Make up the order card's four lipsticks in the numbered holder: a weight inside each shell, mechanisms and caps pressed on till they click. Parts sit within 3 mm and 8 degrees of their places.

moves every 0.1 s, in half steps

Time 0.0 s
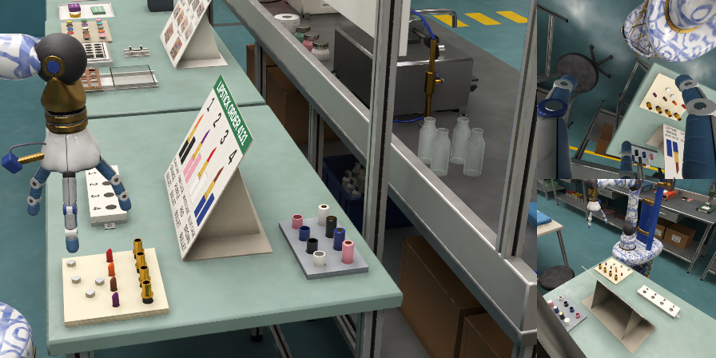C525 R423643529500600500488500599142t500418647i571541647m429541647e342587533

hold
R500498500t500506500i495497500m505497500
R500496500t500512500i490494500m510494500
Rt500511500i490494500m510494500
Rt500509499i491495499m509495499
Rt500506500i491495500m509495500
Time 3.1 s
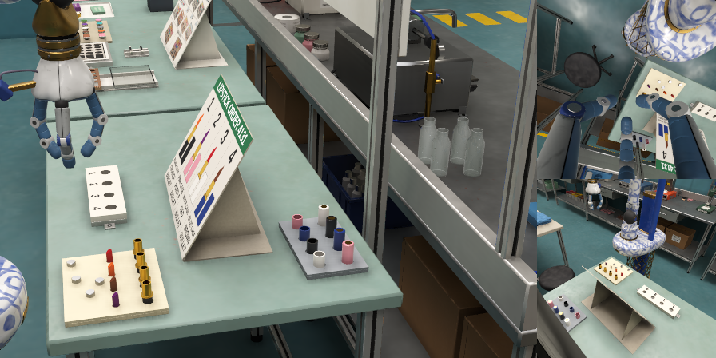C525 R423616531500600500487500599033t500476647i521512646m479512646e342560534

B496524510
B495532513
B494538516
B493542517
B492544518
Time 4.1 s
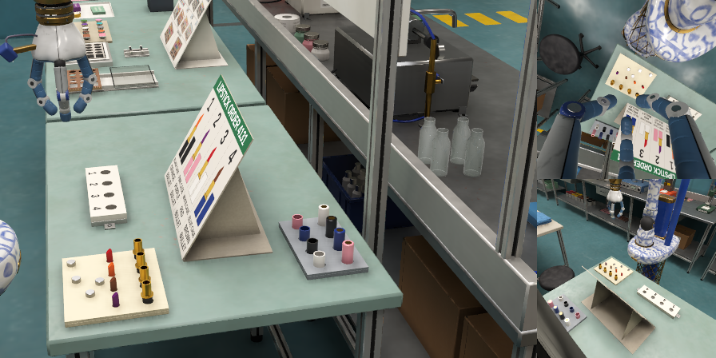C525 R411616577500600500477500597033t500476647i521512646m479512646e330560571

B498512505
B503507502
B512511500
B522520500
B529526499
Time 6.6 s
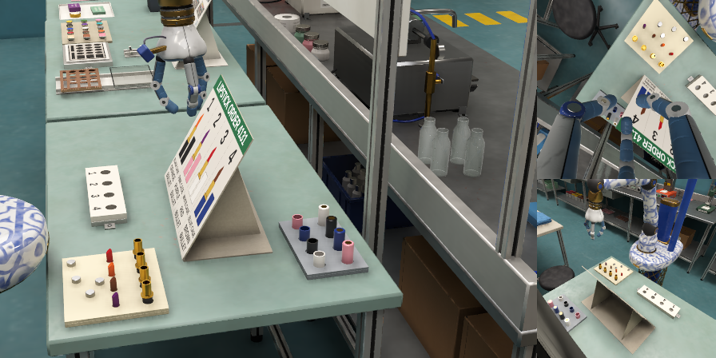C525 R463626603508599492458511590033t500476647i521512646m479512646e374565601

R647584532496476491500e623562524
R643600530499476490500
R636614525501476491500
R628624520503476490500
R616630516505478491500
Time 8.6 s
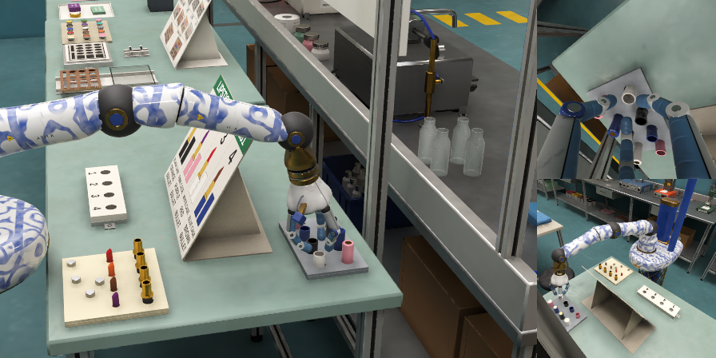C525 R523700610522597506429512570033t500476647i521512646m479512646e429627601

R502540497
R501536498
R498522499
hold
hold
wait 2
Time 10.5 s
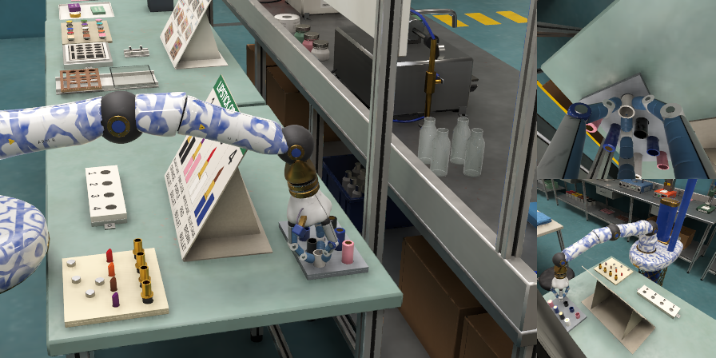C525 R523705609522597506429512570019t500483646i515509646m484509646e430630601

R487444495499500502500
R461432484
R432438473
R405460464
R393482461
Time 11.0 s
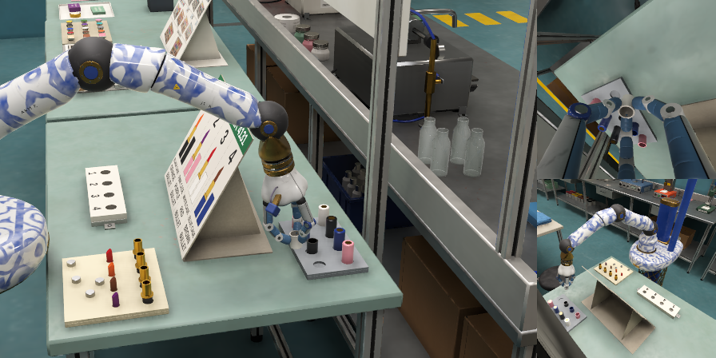C525 R508692603522597505430512570019t500483646i515509646m484509646e421604598

R387494463500500504500
R386496469
R384498475
R382498488
R383498497500500504500i487494493
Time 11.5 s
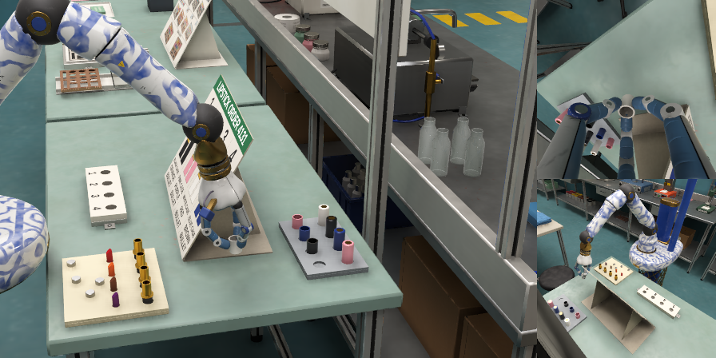C525 R478691597521598505430512570019t500483646i515509646m484509646e403581593

R383496512
R386498527499500506500
R391498542
R397498555
R404498566
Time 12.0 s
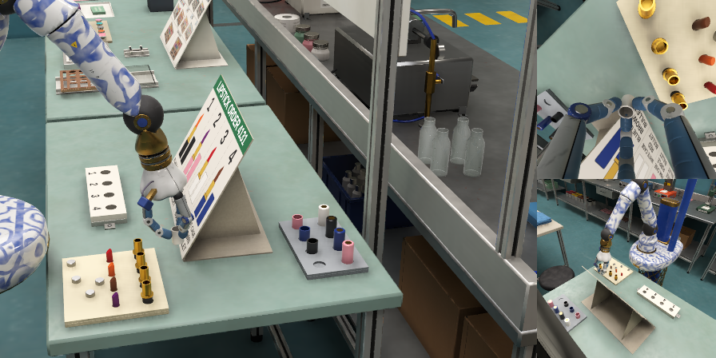C525 R450690607520598505429511570019t500483646i515509646m484509646e385569596

R412498578
R420498587500500504500
R429498592
R435498597
R439498601i488493494m513495494
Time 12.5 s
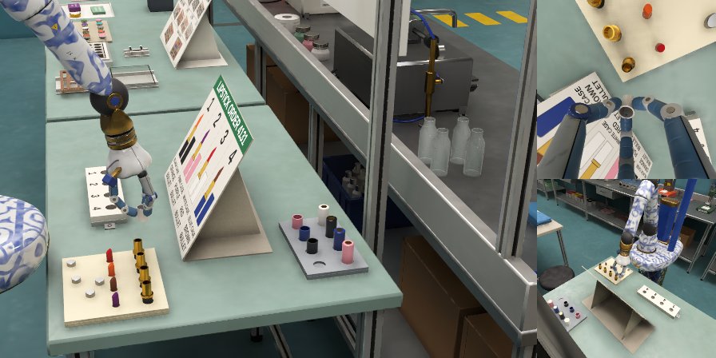C525 R431690630518598504429510570019t500483646i515509646m484509646e374565605

R443498603500498504500
R445498604
R446500603e484504546
R446500603
R445498604501500503500
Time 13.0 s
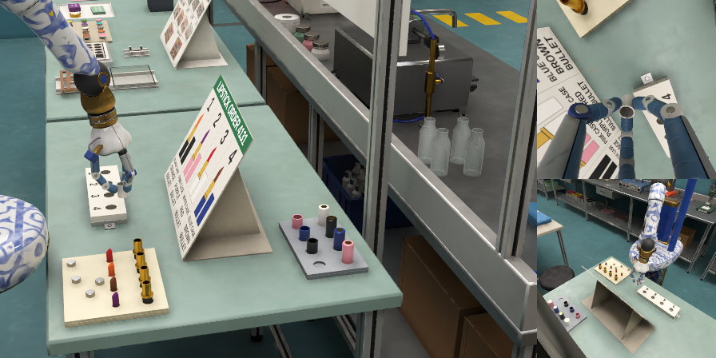C525 R416690658517599504429510570019t500484646i515509646m485510646e369566617

R444498602
R446500598
R449504593
R460512574
R476520544502500501500
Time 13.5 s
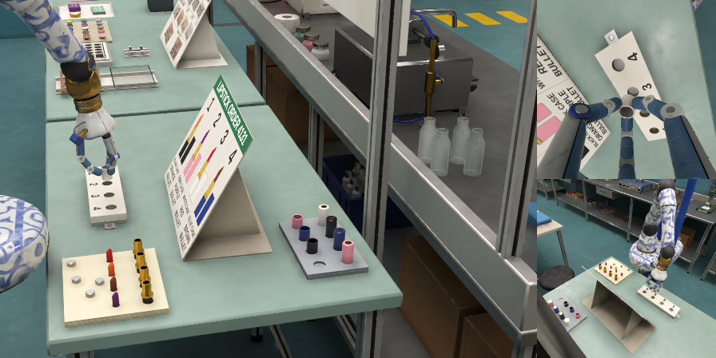C525 R405691679516599503429509570019t500484646i515509646m485510646e367570629

R490520520
hold
R500502500
hold
Ri487494493m512493494
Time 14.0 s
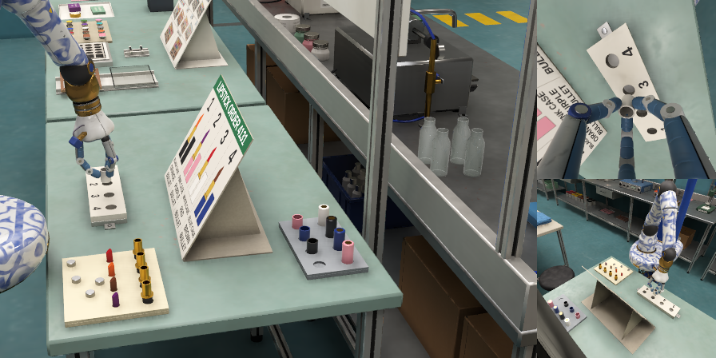C525 R403693682516599504429508570019t500484646i515509646m485510646e368571632

hold
hold
hold
R505516499498500503500
R508532498497500505500
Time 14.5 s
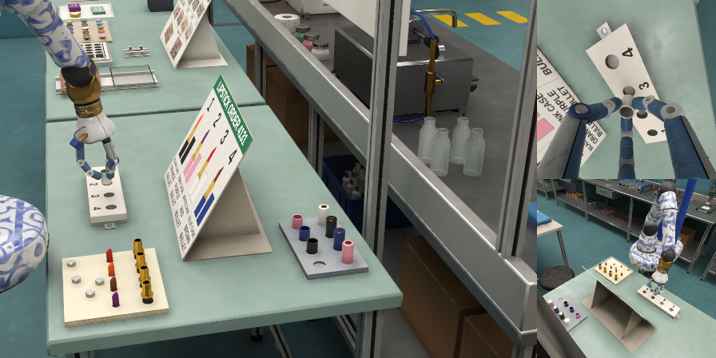C525 R404695682514599503429508570019t500484646i515509646m484509646e369572632

R507540500
R502534501
R500520500
R500508500
hold
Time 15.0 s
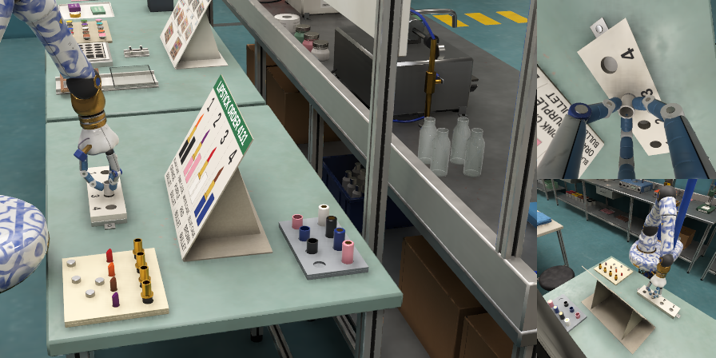C525 R405701682513599503429508570019t500484646i515509646m484509646e372575637

hold
hold
R500504500
R500508500
R500510500
R500510500
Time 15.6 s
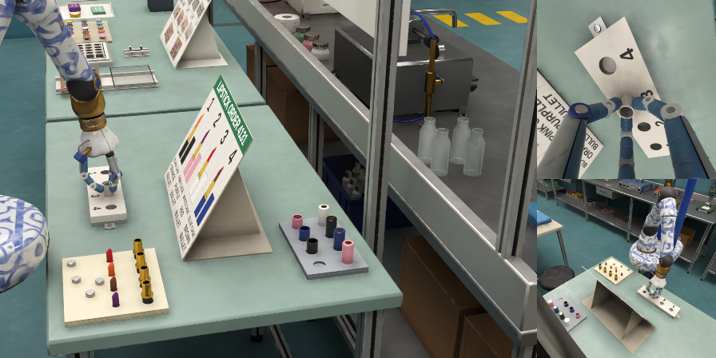C525 R405703682513599503429508570019t500484646i515509646m484509646e372576638

R500512500
R500510500
R501510498
R501510498
R500510500
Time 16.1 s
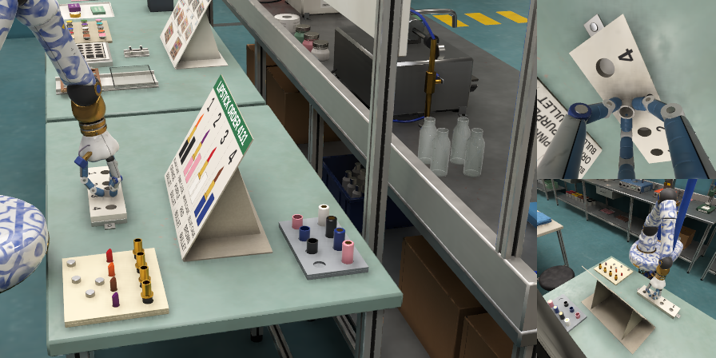C525 R405706682513599503429508570019t500484646i515509646m484509646e373577639

R500500500
Ri488495495m513495494
hold
hold
hold
hold
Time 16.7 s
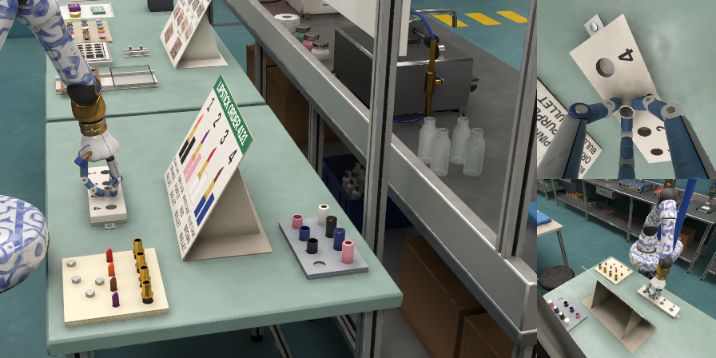C525 R405705682513599503429508570019t500484646i515509646m484510646e373577639

R500498500t500506497i491496496m509496496
Rt500502499i497498499m503498499
R500496500t500499500i501500500m499500500
Rt500499500m499501500
R500496500t500498500i501501500m499501500
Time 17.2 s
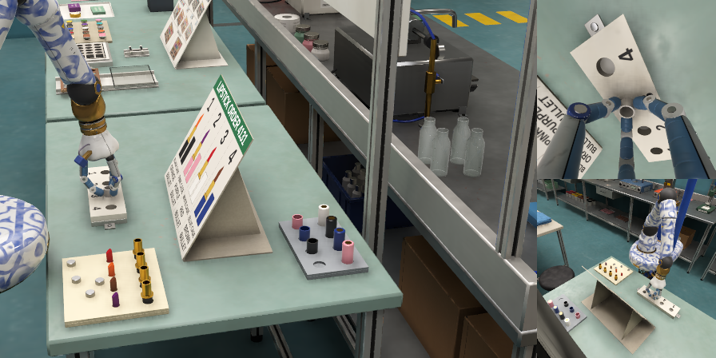C525 R405705682513599503429508570022t500482646i517510647m483510647e373577639

R500494500t500498500i502501500m498501500
R501476498505500499500t500494500i504503500m496502500
R504458489509500496500i504502500
R519452460509500496500m498501500
R536458433505500499500
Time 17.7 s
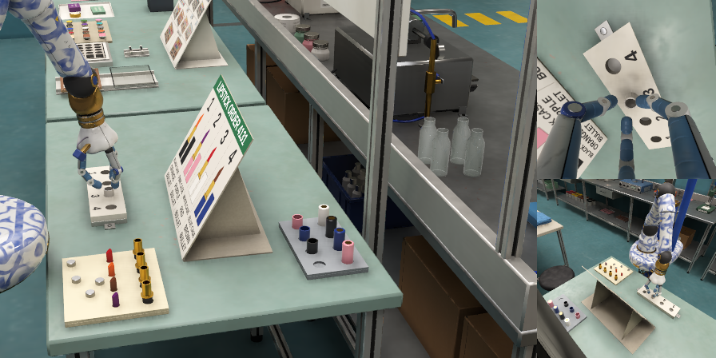C525 R406698679515599508429506570032t500476646i521512647m479512647e371572631

R547474409503500499500
R551490400503500499500
R553498396503500499500
R555500396503500499500
R554500397
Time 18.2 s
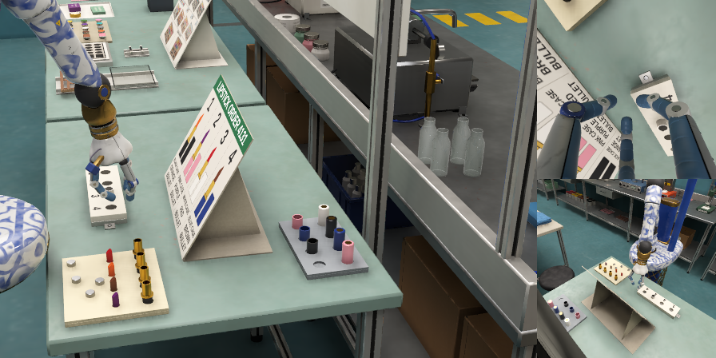C525 R419695653516598511429504570033t500476646i521512647m479512647e375567614

R553498396501500498500
R553498396501500498500
R554500395
R557500397501500498500
R559500400e525508447
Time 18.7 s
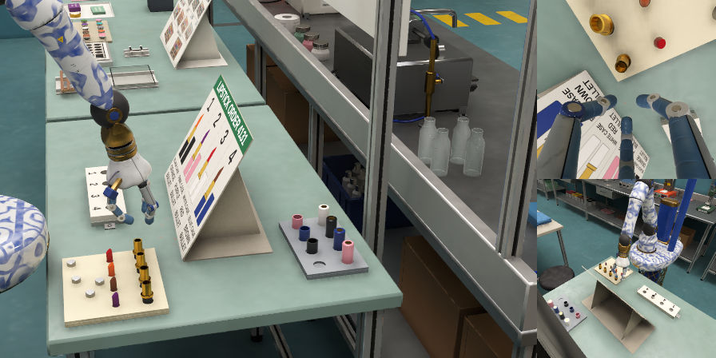C525 R433695626517598513428503570033t500476646i521512647m479512647e380567598

R565500403503500499500e527512451
R572500410e531518451
R581500418
R590500428501500498500
R600500446
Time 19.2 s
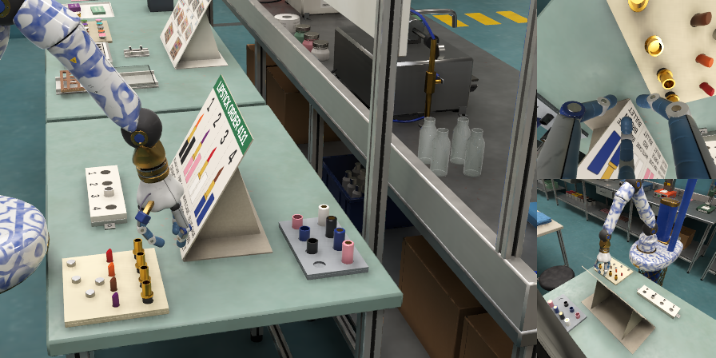C525 R452695604516598515428502569033t500476646i521512647m479512647e390572585

R609500462
R612500483
R615500503501500498500
R613500521
R612500534502502497500
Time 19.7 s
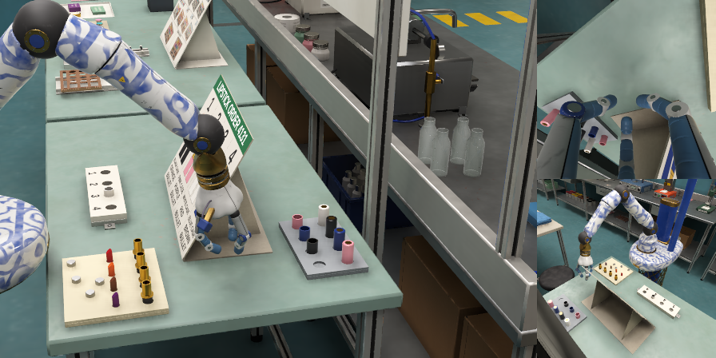C525 R481695600516597516428501569033t500476646i521512647m479512647e406586583

R608500548
R603500557
R599500564502500497500
R597502567
R591504566
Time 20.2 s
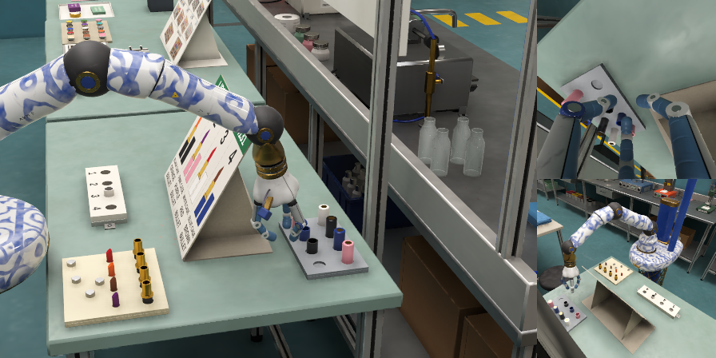C525 R508695613517597517428500569033t500476646i521512647m479512647e422606591

R582508561
R556518543
R528526524
R510516511
hold
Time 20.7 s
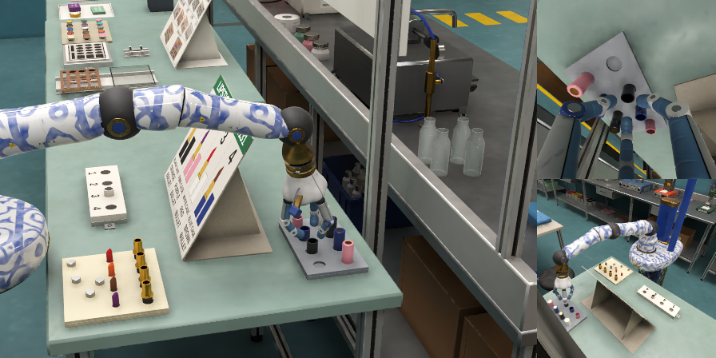C525 R520698622517597517428501569033t500476646i521512647m479512647e429628600

R501500503
hold
hold
hold
hold
R502514501
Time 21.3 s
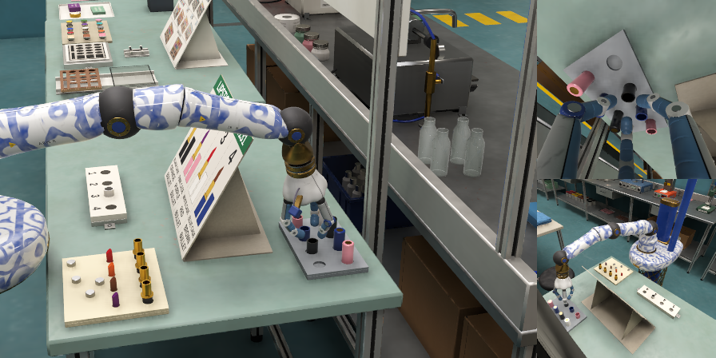C525 R520699623518597517428501570033t500476646i521512647m479512647e429627600

R502530501
R500540500
R500534500
R500520500
R500508500
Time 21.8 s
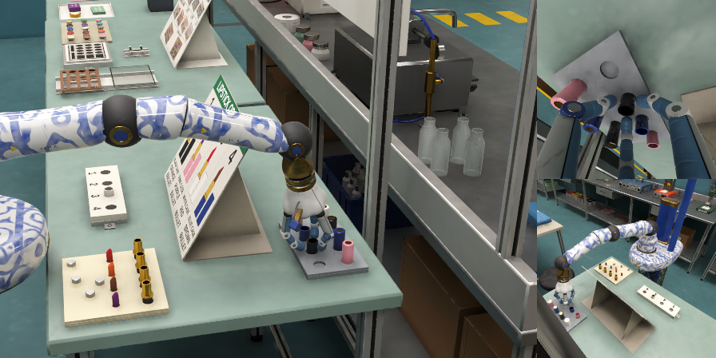C525 R520706623518597517428501569033t500476646i521512647m479512647e430632600

hold
hold
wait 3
Rt500505500i495497500m505497500
Rt500510500i491495500m509495500
Rt500503499i496497498m504497498
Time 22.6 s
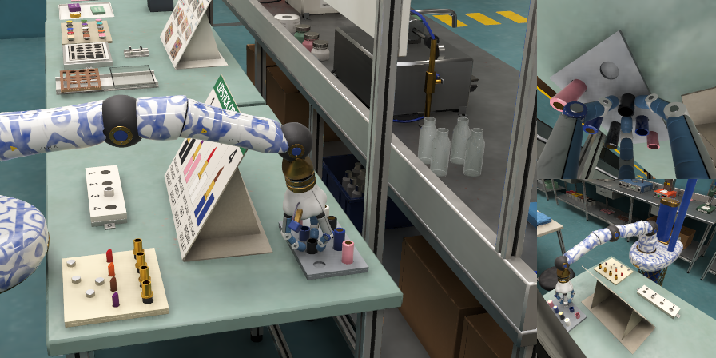C525 R520706623518597517428501570024t500480647i518510647m483510647e430632600

Rt500501500i499499500m501499500
Rt500503499i496497498m504498498
Rt500508498i491495497m508495497
Rt500511495i486492493m513492493
hold
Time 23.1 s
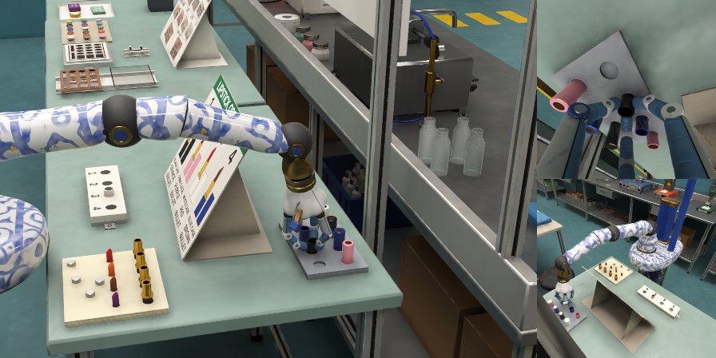C525 R520706623518597517428501570020t500482646i516509646m485509646e430632600

R500488500t500509496m512493494
R500468500
R489446491
R470432475
R448436455
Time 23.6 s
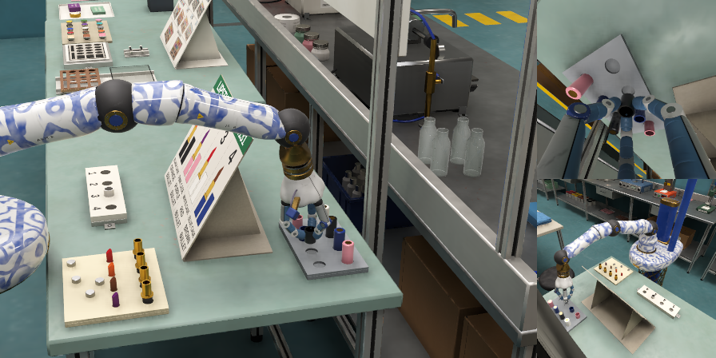C525 R518697620518597517428501570019t500482646i516509646m485508646e428620598

R426460440e452378452
R414482433e444390453
R408492431
R402496437
R397498446
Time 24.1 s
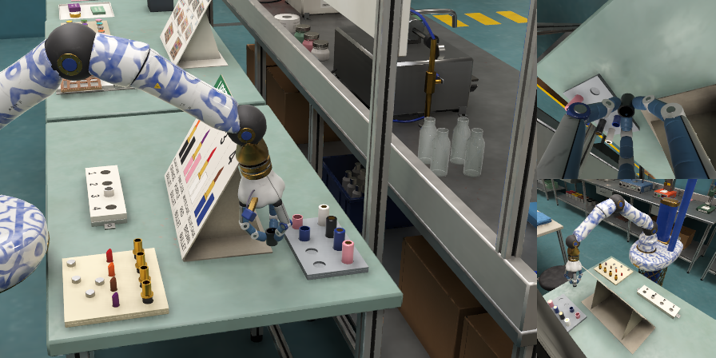C525 R499692606519597517428502570019t500482646i516509646m486508646e413593585

R394498460
R389498476
R388498496
R389496518
R395496540498500503500
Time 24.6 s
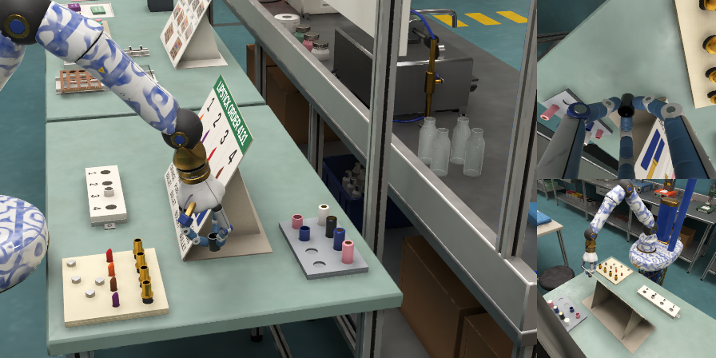C525 R468691600519597517428502570019t500482646i516509646m486508646e396577582

R403498556
R415498573500498504500
R424498585500498504500
R431498592m511494495
R438498596
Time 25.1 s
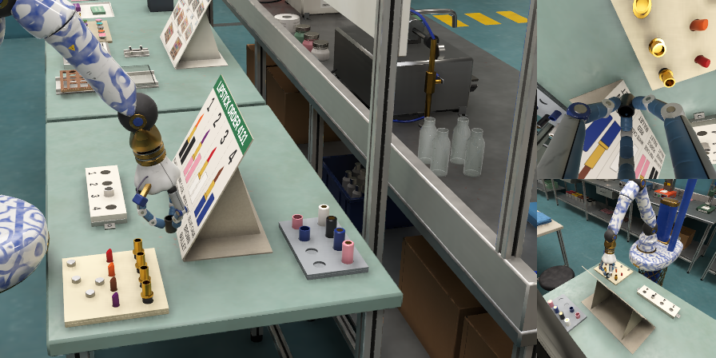C525 R446691619518597516428502570019t500482646i516509646m486508646e384569592

R443498599501500503500
R447498601498500503500
R447500601
R447500601
R447498601501500503500
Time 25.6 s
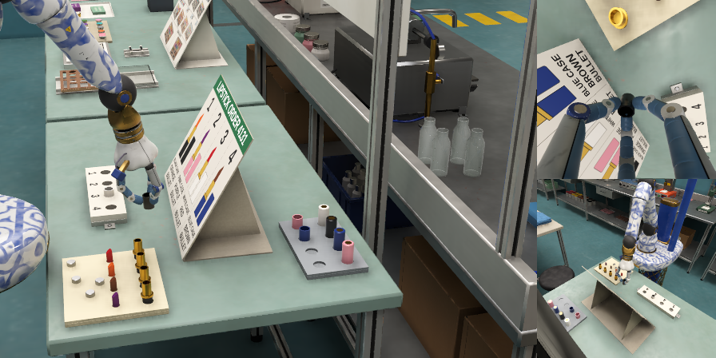C525 R432690645516598514428502570019t500482646i516509646m486509646e379567606

R447498601
R447498601499500502500
R447498601
R447498601499500502500e483512555
R448500599e485514556
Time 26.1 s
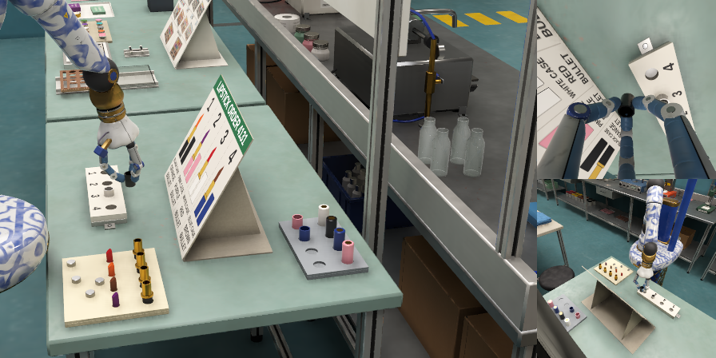C525 R418690672515598513429502570019t500482646i516509646m486509646e375569620

R447500601501498503500e488518556
R447498601501498503500
R447498601498500503500
R448498599
R449502598499500502500
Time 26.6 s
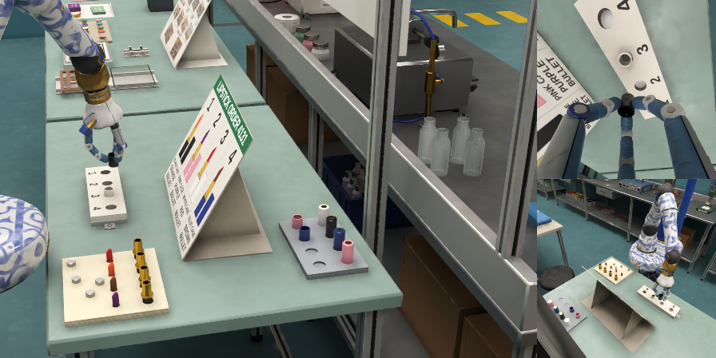C525 R405690698513598511428501570019t500482646i516509646m486509646e372574635

R453504591
R463512569501500503500
R478520541
R491520515
R497510505
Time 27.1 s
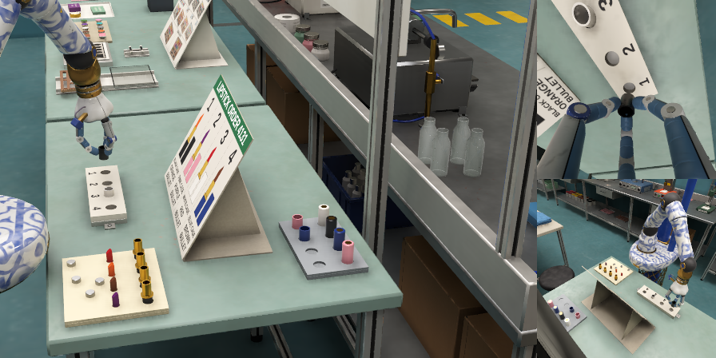C525 R397693714512599511428501570019t500482646i516509646m486509646e371581645

hold
hold
hold
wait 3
R502516501498500499500
R503532502496500500500
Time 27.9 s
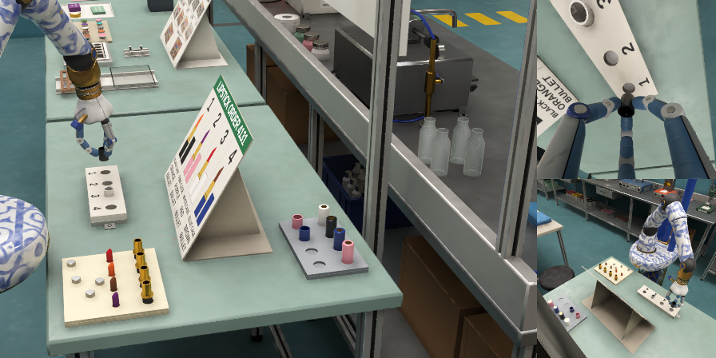C525 R397694714512599511428500570019t500482646i516509646m486509646e371582646

R502540501496500500500
R500536500
R500520500
R500506500
hold
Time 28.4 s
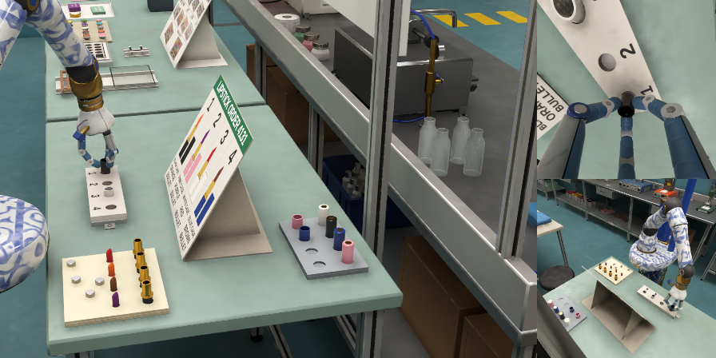C525 R397702714512599509428502570019t500482646i516509646m486509646e373586650

hold
R500500500
R500504500
R498508499
R498510499
R500512500
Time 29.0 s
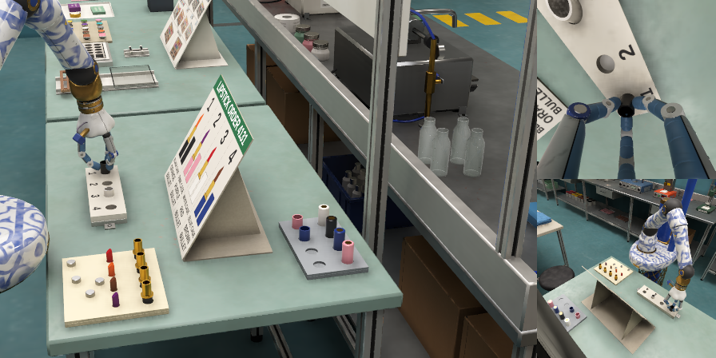C525 R397703714512599509428502570019t500482646i516509646m486509646e373586651

R500512500
R500510500
R500510500
R500510500
R500500500
